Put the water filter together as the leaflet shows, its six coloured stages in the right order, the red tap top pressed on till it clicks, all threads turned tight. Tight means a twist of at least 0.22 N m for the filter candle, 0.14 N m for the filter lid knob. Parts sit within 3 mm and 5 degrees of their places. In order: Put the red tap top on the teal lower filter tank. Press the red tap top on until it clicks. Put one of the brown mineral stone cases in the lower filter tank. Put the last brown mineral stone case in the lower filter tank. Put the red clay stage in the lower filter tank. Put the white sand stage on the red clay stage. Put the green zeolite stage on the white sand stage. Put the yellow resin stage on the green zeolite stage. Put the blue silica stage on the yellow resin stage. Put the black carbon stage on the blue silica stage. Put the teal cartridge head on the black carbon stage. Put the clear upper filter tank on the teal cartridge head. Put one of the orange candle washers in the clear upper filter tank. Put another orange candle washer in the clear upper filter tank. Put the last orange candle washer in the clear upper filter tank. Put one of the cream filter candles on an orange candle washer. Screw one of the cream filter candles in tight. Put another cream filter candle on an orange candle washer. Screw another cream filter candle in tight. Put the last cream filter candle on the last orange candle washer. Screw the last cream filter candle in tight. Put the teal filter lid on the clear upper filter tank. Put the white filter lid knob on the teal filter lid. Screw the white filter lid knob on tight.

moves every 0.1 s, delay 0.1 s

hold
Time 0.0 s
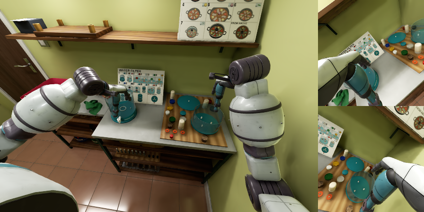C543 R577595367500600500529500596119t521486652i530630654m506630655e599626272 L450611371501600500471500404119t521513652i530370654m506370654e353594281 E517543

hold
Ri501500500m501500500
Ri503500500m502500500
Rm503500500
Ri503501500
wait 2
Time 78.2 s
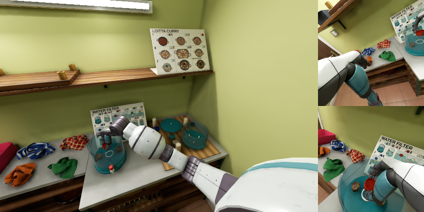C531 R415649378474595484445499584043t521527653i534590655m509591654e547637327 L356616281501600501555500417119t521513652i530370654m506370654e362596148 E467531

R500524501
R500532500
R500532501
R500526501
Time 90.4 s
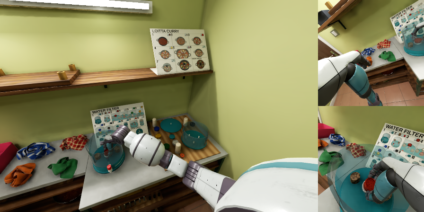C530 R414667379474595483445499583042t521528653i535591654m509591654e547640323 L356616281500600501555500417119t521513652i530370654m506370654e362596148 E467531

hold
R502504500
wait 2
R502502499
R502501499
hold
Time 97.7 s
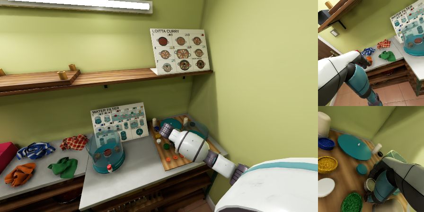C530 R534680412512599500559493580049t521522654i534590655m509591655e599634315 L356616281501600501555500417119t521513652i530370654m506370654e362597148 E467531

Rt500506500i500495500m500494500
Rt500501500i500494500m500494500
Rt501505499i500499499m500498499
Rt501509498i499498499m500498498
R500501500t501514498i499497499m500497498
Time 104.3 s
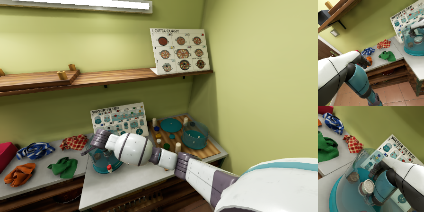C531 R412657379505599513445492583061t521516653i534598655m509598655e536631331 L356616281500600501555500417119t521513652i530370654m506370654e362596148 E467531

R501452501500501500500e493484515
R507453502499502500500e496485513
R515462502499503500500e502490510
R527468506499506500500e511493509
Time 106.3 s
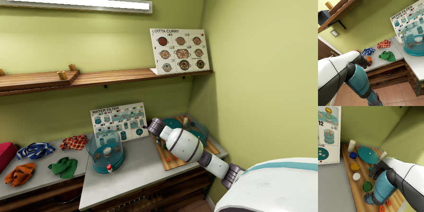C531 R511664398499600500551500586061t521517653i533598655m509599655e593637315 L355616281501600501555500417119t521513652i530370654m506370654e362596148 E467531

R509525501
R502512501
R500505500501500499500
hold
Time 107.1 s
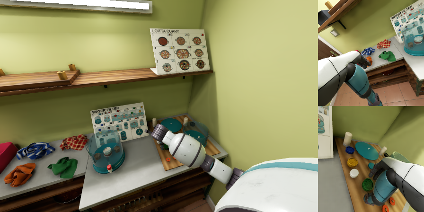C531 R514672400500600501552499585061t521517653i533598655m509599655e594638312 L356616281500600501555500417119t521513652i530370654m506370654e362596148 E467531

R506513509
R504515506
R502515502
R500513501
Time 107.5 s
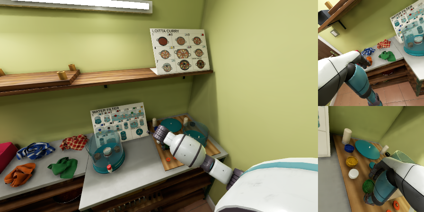C531 R516678402500600501552499585061t521517653i533598655m509599655e595638311 L356616281500600500555500417119t521513652i530370654m506370654e362596148 E467531

R499508500
hold
hold
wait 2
Rt500505500i500497500m500496500
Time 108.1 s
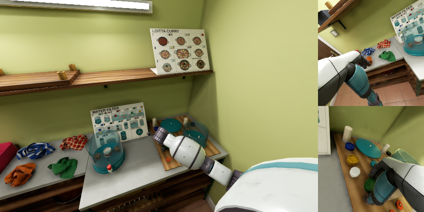C531 R515680403500600501552499585061t521517653i533598655m509599655e594639310 L356616281500600501555500417119t521513652i530370654m506370654e362596148 E467531

Rt500506500i500495500m500494500
Rt500506500i500495500
Rt500504500i500495500m500494500
Rt500504500i500495500m500494500
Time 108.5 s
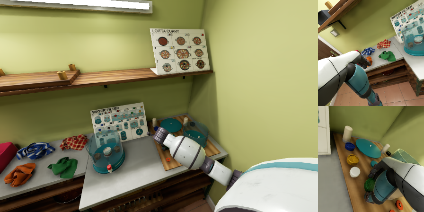C531 R515680402500600501552499585049t521524653i533593655m509592655e594639310 L356616281501600501555500417119t521513652i530370654m506370654e362596148 E467531

Rt500504500i500495500m500494500
Rt500499500i500495500m500499500
Ri500495500
Rt500503499i500499500m500497499
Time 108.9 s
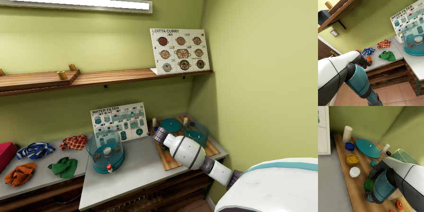C531 R515680403500600501552499585045t521523654i534588655m509590655e594639310 L356616281500600501555500417119t521513652i530370654m506370654e362596148 E467531

R500499500t501509499i500499500m499495499
R500493500t501513498i500498499m499494498
R498485500t501513498i499496499e501495506
R492474498500498500500i499495499m500493498e499493511
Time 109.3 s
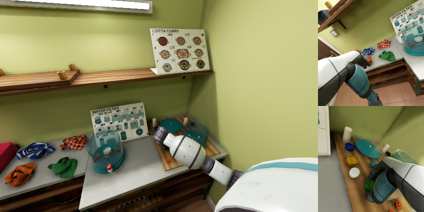C531 R515677402500600501552499585042t522525653i534588655m509588655e594638311 L356616281500600501555500417119t521513652i530370654m506370654e362596148 E467531

R484465497500496500500
R471460494499492500500t500511498
R459458491499487500500
R451461489500484500500
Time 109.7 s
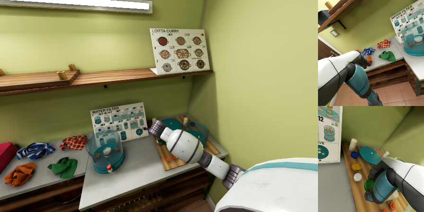C531 R503660400500600501541499591042t522525653i533588655m509588655e589636318 L356616281500600500555500417119t521513652i530370654m506370654e362596148 E467531

R447465488500481500500e476492522
R445468488500478500500
R445470489499476500500
R443474488499475501500
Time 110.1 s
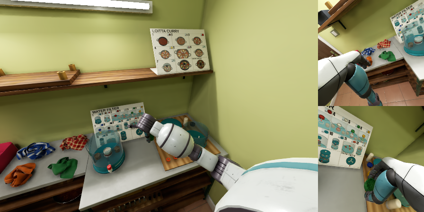C531 R479646394501600501511499599042t522525653i533588655m509588655e577633327 L356616281500600500555500417119t521513652i530370654m506370654e362596148 E467531

R442474487500474501500e472490519
R442474487500473501500e471488519
R441474488499473501500e468488518
R440477488499473501500e465488517
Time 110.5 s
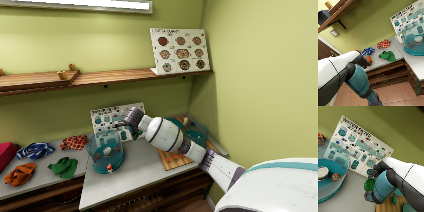C531 R454634389501600501471499596042t522525653i533588655m509588655e563628336 L356616281500600500555500417119t521513652i530370654m506370654e362596148 E467531

R440480487499474501500
R440485487500475501500
R440490487500477502500
R447500488499481502500
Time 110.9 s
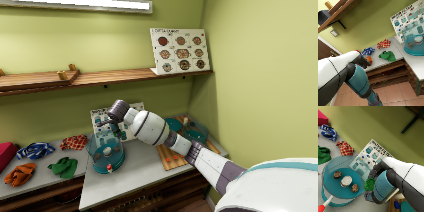C531 R428627382501600501438500578042t522525653i533588655m509588655e546623341 L356616281500600500555500417119t521513652i530370654m506370654e362596148 E467531

R456510491499486501500
R468521494500491501500
R478528496500494502500
R489528498
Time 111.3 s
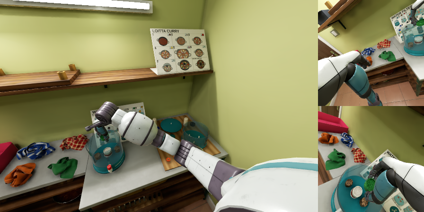C531 R413635379501600501426500567042t522525653i533588655m509588655e537623339 L356616281500600500555500417119t521513652i530370654m506370654e362596148 E467531

R496523499500499501500
R499514500
R500505500
Rt499511499i500495499
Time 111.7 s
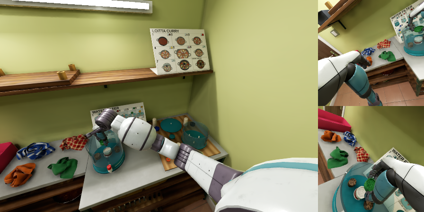C531 R412641379500600501425499566042t522525653i533588655m509588655e537626337 L356616281500600501555500417119t521513652i530370654m506370654e362596148 E467531

hold
hold
hold
hold
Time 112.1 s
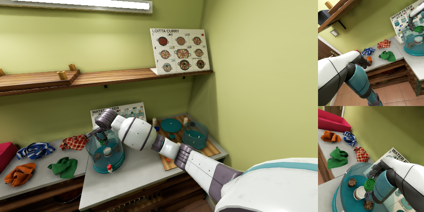C531 R412641379500600501425499567042t521525654i534587655m509588655e537626337 L356616281501600501555500417119t521513652i530370654m506370654e362596148 E467531

R500512500e504501499
R500524500
R501532500
R500533499
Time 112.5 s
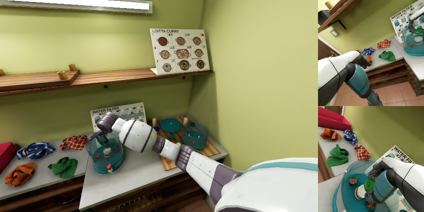C531 R412650379500600501425500567042t521525654i534587655m509588655e539628336 L356616281501600500555500417119t521513652i530370654m506370654e362597148 E467531

R500527499
R500519500
R500512500
R500508500
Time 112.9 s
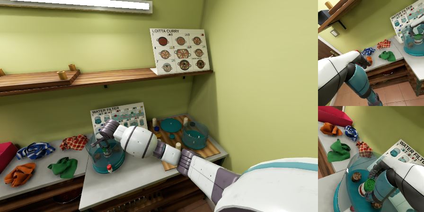C531 R412659379500600501425499567042t521525654i534587655m509588655e540631333 L356616281500600501555500417119t521513652i530370654m506370654e362596148 E467531

hold
R500502500
hold
R500501500
Rt501512498i499495499
hold
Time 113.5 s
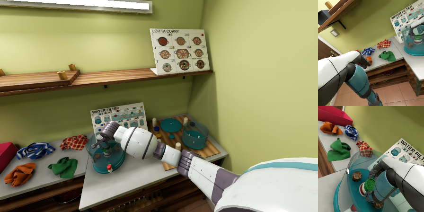C531 R412660379500600501425499567042t521525654i534587655m509588655e540631332 L356616281501600501555500417119t521513652i530370654m506370654e362596148 E467531

hold
R500501499
R499500499
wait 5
Rt501506499i500497499m500497499
R500500500500499500500t499500500i500499500m500499500
Rt500499500i500501500m500501500
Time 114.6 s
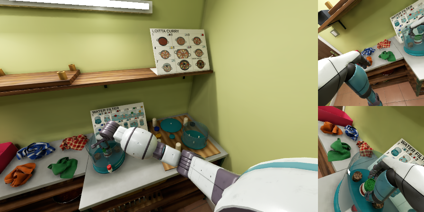C531 R411660379500600501425499566043t521525654i534587654m509589655e540631332 L356616281500600501555500417119t521513652i530370654m506370654e362596148 E467531

R500500500500500500500
Rt500499500i500502500m500501500
Rm500501500
R500497500t500495500i500505500m500506500
R501492499t501493500i500508500m500509500
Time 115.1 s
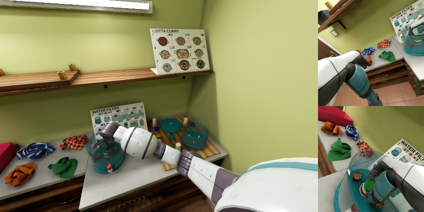C531 R411660379500600501425499566047t520522654i534590655m509591655e540631333 L356616281500600501555500417119t521513652i530370654m506370654e362596148 E467531

R501484500t501495500m500507500
R501475500t501498500
R501464501500501500500i500502500
R503457502500502500500
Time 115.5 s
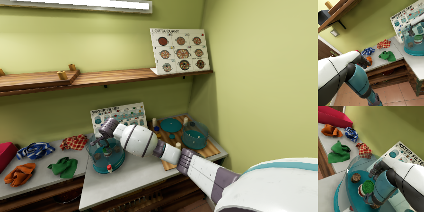C531 R412651378500600501425499566060t521517654i534597655m509598655e539628335 L356616281500600501555500417119t521513652i530370654m506370654e362596148 E467531

R510460505500503500500t500501500e501486514
R519467511499506500500
R531476518499511499500
R540482523500516499500
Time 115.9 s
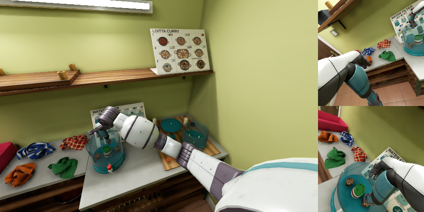C530 R418635382499600501431499572060t522518654i534598655m509599655e542624340 L356616281501600501555500417119t521513652i530370654m506370654e362596148 E467531

R548492527500521500500
R553501529500525500500
R553507529500527499500
R551511529500527499500e522503496
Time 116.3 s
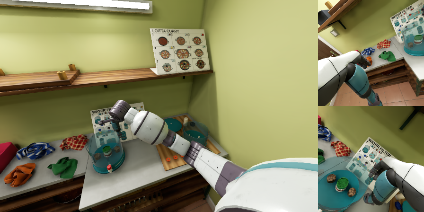C531 R439632394499600501458499591060t522518654i534598655m509599655e553625339 L356616281501600501555500417119t521513652i530370654m506370654e362596148 E467531

R550515528500528499500e521503495
R550517527500528499500
R550520528500528499500
R550522528500527498500
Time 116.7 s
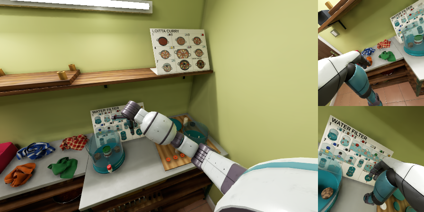C531 R461638406499600500498500600060t522518654i534598655m509599655e561628336 L356616281501600501555500417119t521513652i530370654m506370654e362596148 E467531

R551524528501526498500e513504494
R551528529501525499500e514504494
R549534528500522499500e513505493
R545540525500519499500e511506491
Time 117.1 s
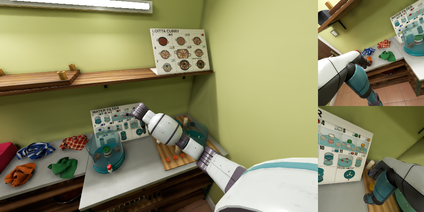C531 R483649419499600500536500593060t522518654i534598655m509599655e567630333 L356616281501600501555500417119t521513652i530370654m506370654e362596148 E467531

R535542519501514499500e509507490
R524542513501509499500e506508490
R513536507
R505525503
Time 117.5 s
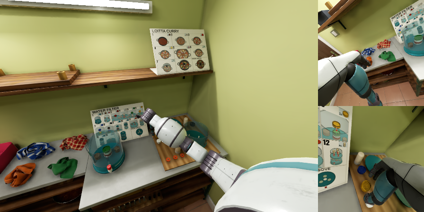C531 R496666426500600500552500585060t522518654i534598655m509599655e570633329 L356616281501600500555500417119t521513652i530370654m506370654e362597148 E467531

R502513500
hold
R500501500500501500500
hold
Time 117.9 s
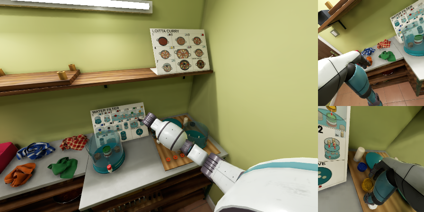C531 R497671427500600501552499585060t522518654i534598655m509599655e570633328 L356616281500600501555500417119t521513652i530370654m506370654e362596148 E467531

hold
hold
hold
R503505505
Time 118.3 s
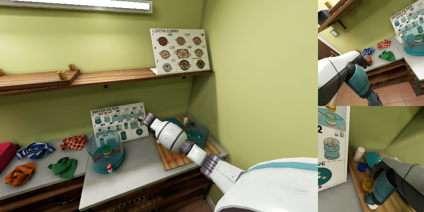C531 R497671427500600500553500585060t522518654i534598655m509599655e570634328 L356616281501600501555500417119t521513652i530370654m506370654e362596148 E467531

R505511509
R505515508
R503516505
R502516503
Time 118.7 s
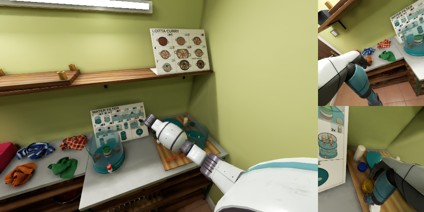C531 R499677430500600500553500585060t522518654i534598655m509599655e569634328 L356616281500600501555500417119t521513652i530370654m506370654e362596148 E467531

R501513501
R500507500
hold
hold
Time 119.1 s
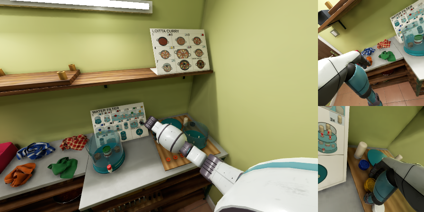C531 R499680430500600500553500585060t522518654i534598655m509599655e569635327 L356616281500600501555500417119t521513652i530370654m506370654e362596148 E467531

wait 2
R500500500500499500500t500504500i500496500m500496500
Rt500505500i500495500m500494500
Rt500505500i500495500
Rt500505500i500495500m500494500
